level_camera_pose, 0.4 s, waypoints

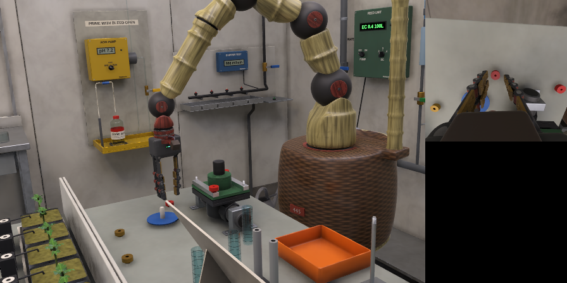R -164 459 1312, 1 100 0, 85 -1 53, 40. Camera 513, -1 23 97, 100 5 0
R459615578501600500585499553040

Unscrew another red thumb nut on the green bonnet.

R463589577501600500600499501040
